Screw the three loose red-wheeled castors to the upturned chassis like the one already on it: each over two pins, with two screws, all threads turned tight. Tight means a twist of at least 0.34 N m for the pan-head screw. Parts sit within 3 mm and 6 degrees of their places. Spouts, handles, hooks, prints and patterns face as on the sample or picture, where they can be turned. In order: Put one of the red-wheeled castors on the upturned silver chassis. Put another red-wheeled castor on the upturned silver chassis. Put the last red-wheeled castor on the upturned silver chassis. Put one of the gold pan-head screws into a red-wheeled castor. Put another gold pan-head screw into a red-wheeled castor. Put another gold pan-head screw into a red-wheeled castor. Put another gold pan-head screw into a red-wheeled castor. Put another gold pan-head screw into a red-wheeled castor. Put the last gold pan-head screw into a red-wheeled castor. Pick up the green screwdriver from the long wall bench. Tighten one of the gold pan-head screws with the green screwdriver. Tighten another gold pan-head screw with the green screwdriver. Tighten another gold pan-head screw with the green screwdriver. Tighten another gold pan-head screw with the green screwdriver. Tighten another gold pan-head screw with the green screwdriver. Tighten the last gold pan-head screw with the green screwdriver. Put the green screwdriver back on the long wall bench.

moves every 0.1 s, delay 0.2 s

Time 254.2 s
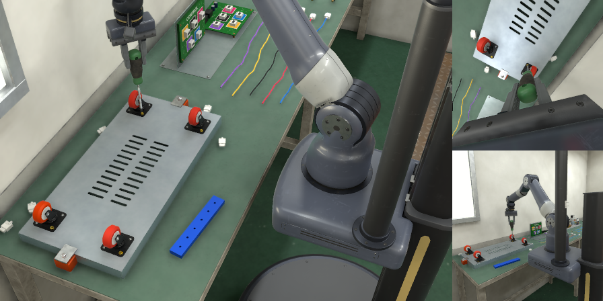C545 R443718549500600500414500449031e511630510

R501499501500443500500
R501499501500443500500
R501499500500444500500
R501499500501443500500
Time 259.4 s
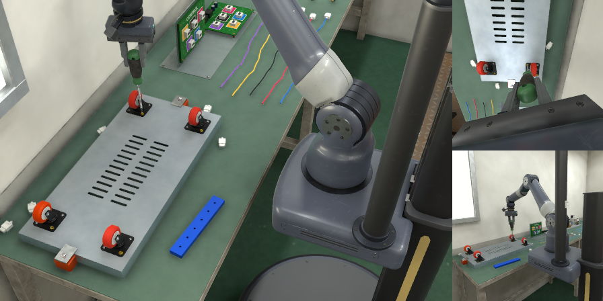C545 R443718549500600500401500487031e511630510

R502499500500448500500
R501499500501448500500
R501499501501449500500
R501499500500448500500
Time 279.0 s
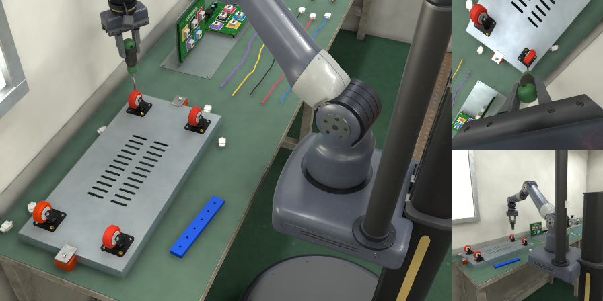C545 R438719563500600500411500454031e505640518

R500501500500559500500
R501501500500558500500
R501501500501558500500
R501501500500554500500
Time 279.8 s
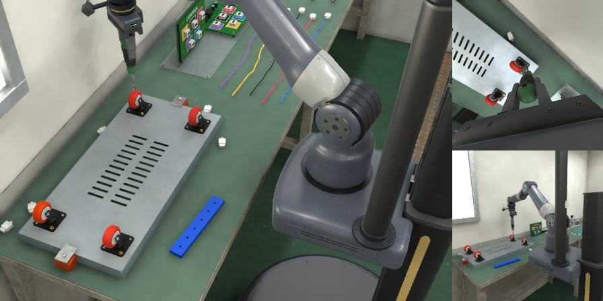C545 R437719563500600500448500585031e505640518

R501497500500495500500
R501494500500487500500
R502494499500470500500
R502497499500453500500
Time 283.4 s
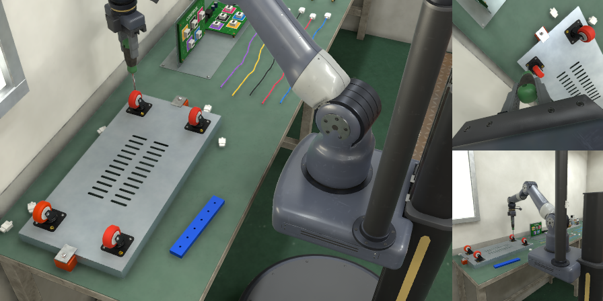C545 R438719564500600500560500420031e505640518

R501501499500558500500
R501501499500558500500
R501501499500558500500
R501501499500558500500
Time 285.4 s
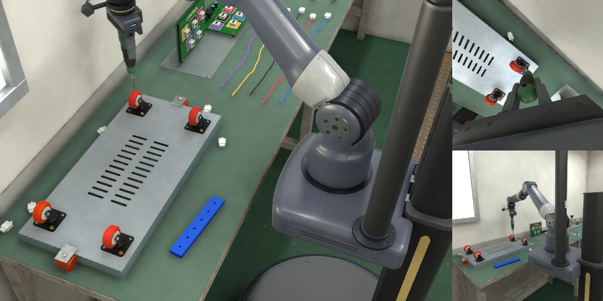C545 R437719563500600500444500583031e505640518

R501498500500445500500
R502499499500443500500
R502499499500443500500
R502499500500444500500
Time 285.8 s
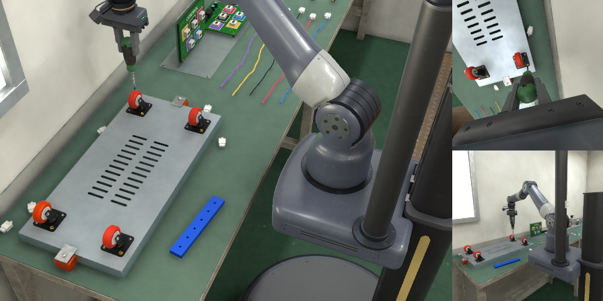C545 R437718563500600500404500527031e505640518

R502499500500444500500
R501499500500443500500
R501499500500443500500
R501499501500443499500
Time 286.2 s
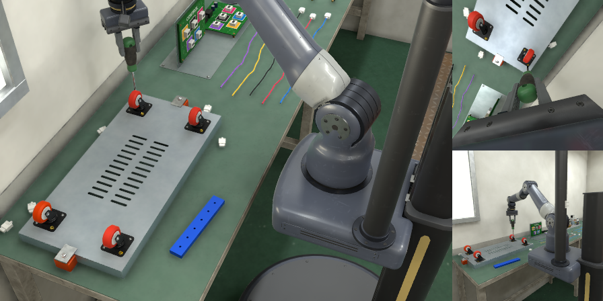C545 R438718563500600500416500446031e506639517

R502499501500444499500
R501499500500444500500
R501499500500443500500
R501499500500443500500
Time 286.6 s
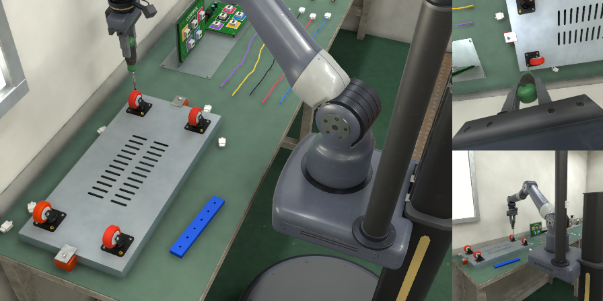C545 R438718563501600500486500401031e505640518

R500499501500443500500
R500499501500443500500
R500499500500444500500
R501499499500443500500
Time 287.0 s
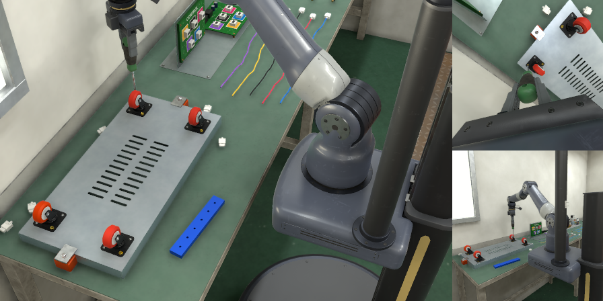C545 R438718564500600500566500425031e505640518

R501499499500444500500
R500499500500444500500
R500499500500443500500
R500500499500447500500
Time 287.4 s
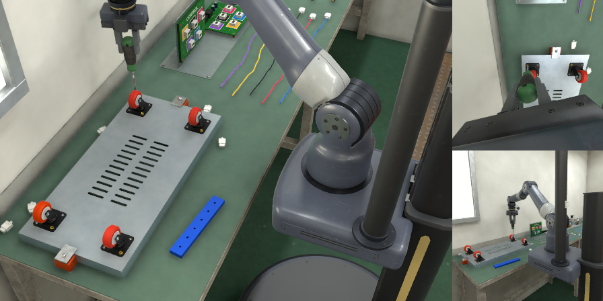C545 R438718564500600500600500500031e505640518

R501503499500467500500
R501506500500493500500
R501504500500522500500
R502501500500546500500
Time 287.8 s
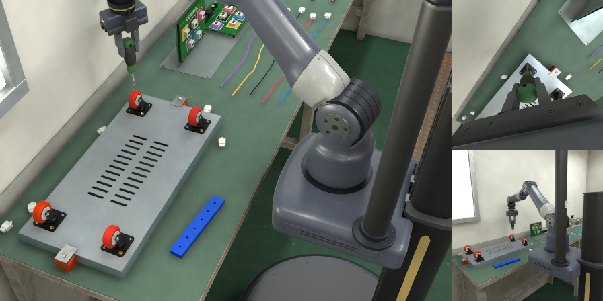C545 R437719564500600500582500557031e505640518

R502501500500556500500
R502501500500557500500
R502501500500558500500
R502501500500558500500
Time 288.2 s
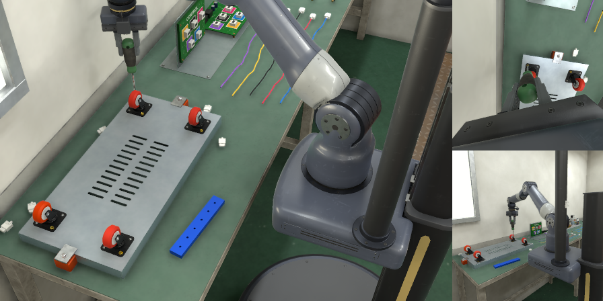C545 R437720564500600500600500494031e505641518

R502501499500558500500
R502501499501558500500
R502501499500558500500
R502501500500558500500
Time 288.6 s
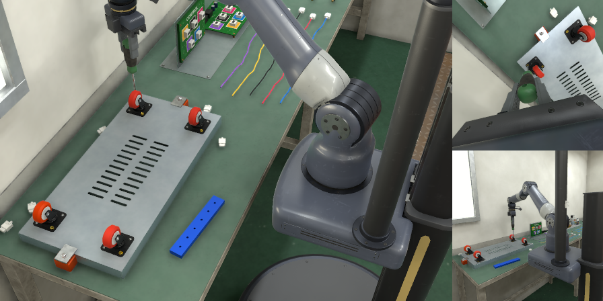C545 R438720564500600500560500420031e505640518

R501501499500559500500
R501501499501557500500
R501501499501557500500
R501501500500559500500
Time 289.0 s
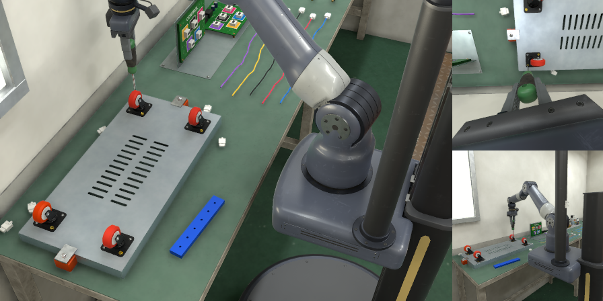C545 R438720563500600500468500405031e505640518

R501501500500558500500
R501501499501559500500
R501501499501558500500
R501501500500557500500
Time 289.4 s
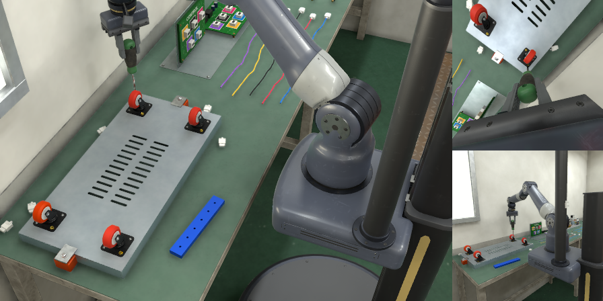C545 R438720563500600500411500455031e505640518

R501501500500557500500
R501501500500558500500
R501501500501558500500
R501501500500554500500
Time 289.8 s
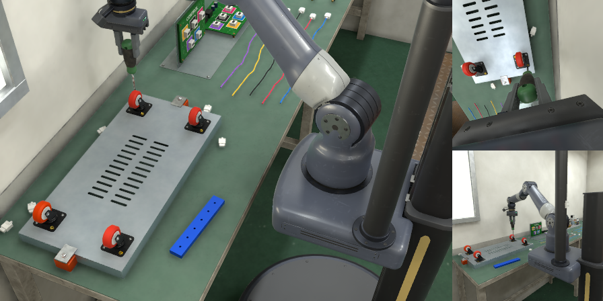C545 R437720563500600500408500539031e505640518

R501501500500533500500
R501501500500513500500
hold
hold
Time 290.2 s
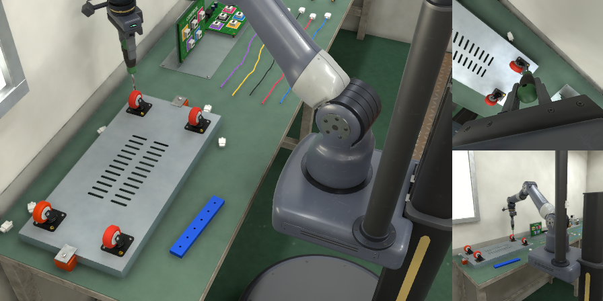C545 R437720563500600500448500585031e505640518

R501497500500495500500
R501494500500488500500
R502494499500472500500
R502497499500457500500
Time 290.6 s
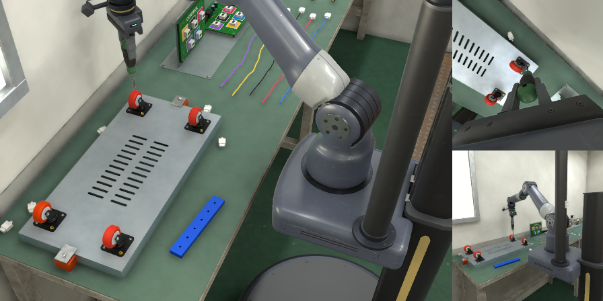C545 R437719563500600500441501581031e505640518

R502498499500450500500
R501498500500449500500
R501499500500448500500
R502499500500448500500
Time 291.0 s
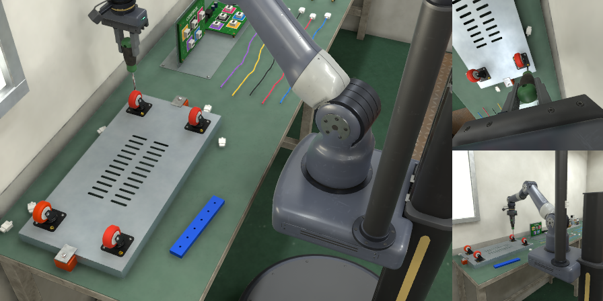C545 R437718563501600500403501523031e505640518

R502499500500448500500
R502499500500449500500
R502499500500449500500
R501499500500448500500
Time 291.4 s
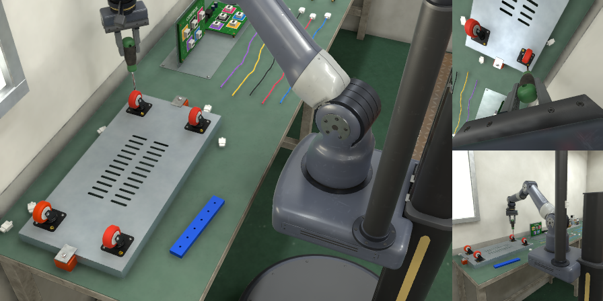C545 R438718563500600500410500456031e505640518

R501499500500448500500
R501499501500449500500
R501499501500448500500
R501499500500448500500
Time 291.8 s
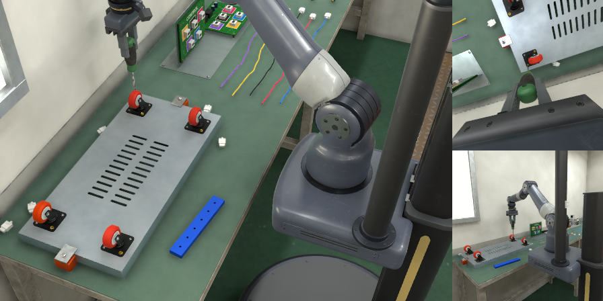C545 R438718563500600500476500403031e506639518

R501499500500449500500
R501499500500452500500
R501499500500470500500
R501499500500489500500
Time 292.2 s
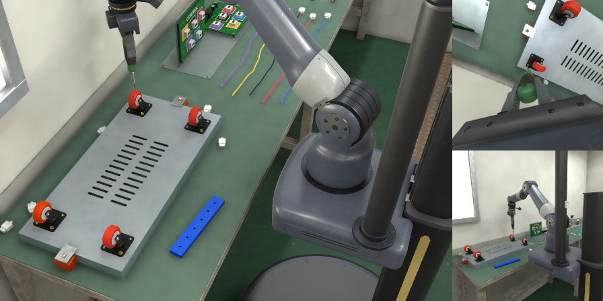C545 R438718564500600500542500409031e506640518

hold
hold
R501503500
R501506500500503500500
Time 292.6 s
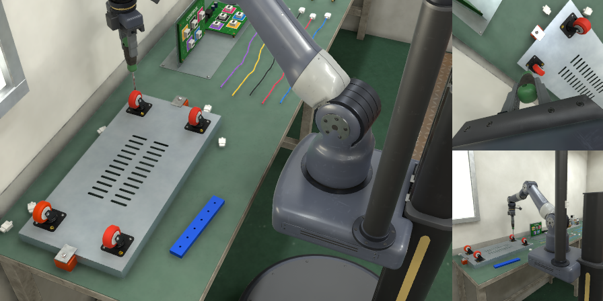C545 R438718564500600500558500419031e505640518

R501504499500518500500
R501501499501533500500
R501501499501535500500
R501501500500531500500
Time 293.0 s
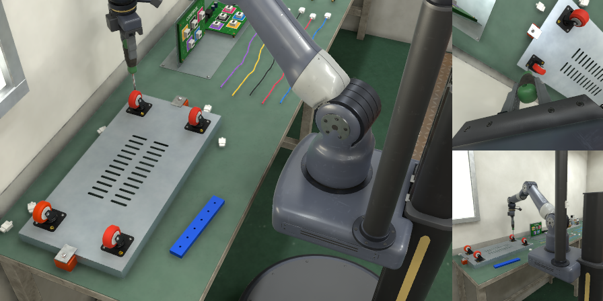C545 R438720563500600500536500407031e505640518

R502501500500528500500
R502501500500526500500
R501501500500525500500
R501501500500525500500
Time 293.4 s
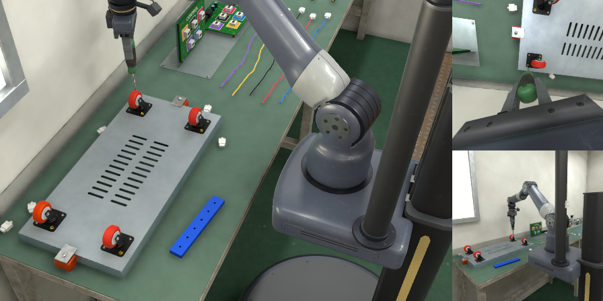C545 R438720563500600500493500400031e505640518

R501501499501526500500
R501501499501526500500
R501501500500525500500
R501501500500525500500
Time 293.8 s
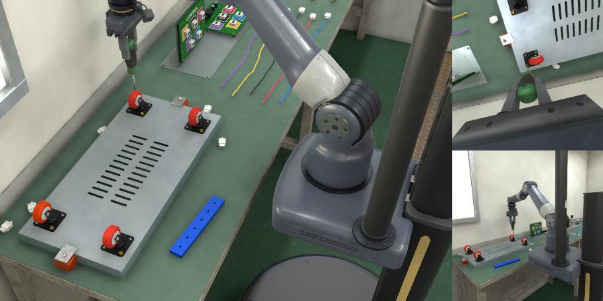C545 R438720563501600500460500408031e505640518

R502501500501526500500
R501501499501526500500
R501501500500525500500
R501501500500525500500
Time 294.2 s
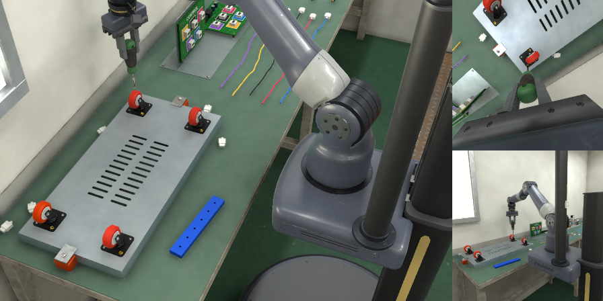C545 R438720563500600500425500434031e505640518

R501501500500525500500
R501501499501526500500
R501501499501526500500
R501501500500525500500
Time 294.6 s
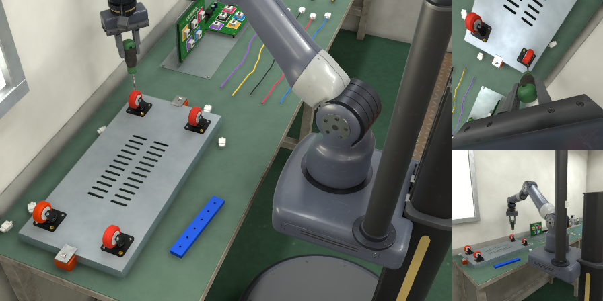C545 R438720563500600500408500462031e505640518

R501501500500526500500
R502501500500526500500
R501501500500526500500
R501501500500525500500
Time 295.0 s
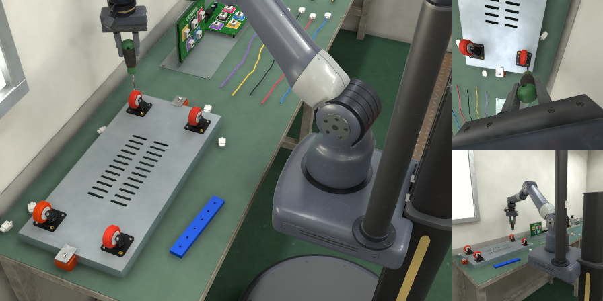C545 R437720563500600500400500503031e505640518

R501499500500494500500
hold
hold
hold
